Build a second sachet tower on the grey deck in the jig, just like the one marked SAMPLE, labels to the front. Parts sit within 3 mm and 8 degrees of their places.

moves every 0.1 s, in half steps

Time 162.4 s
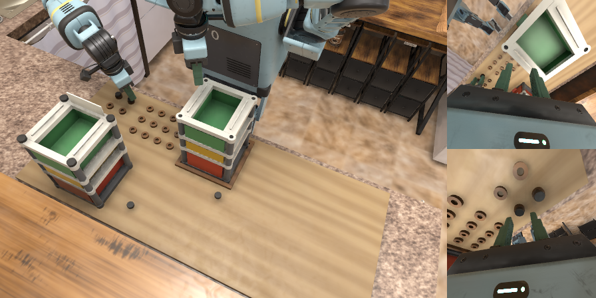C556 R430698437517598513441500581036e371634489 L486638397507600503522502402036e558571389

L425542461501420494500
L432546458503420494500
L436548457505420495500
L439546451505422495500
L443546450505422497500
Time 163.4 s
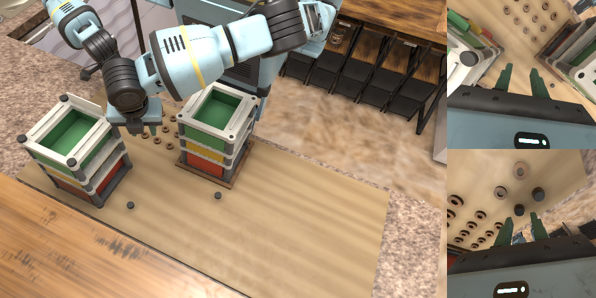C556 R430698437517598513441500581036e371634489 L455662369497597523599500515036e527593384

L465546427506422503500e488570476
L467552428506422503500
L469562428505420505500
L471570432505420507500e492564487
L474582437503424507500e496564489
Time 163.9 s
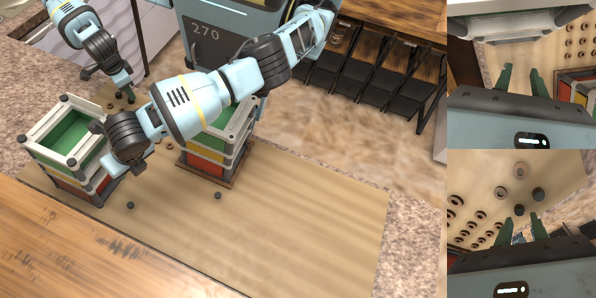C556 R429698437517598513441500581036e371633489 L447677350477595520563499578036e523611379

L480590450503430507500e502558488
L483588465501440506500e506550489
L491570478499454506500e510532491
L495548491499472504500
L498524498500486502500
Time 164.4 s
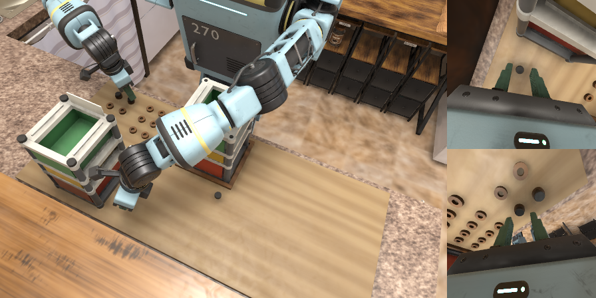C556 R430697437517598512441500581036e371633489 L443696341466594507518499598036e524623377

hold
hold
hold
L500514500
L500528498
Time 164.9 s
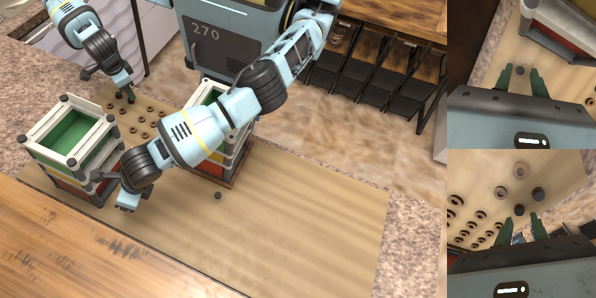C556 R430698437517598513441500581036e371634489 L443699341466594507516499599036e524624377

L498530500
L498520500500500500464
L500510500
hold
L500502500
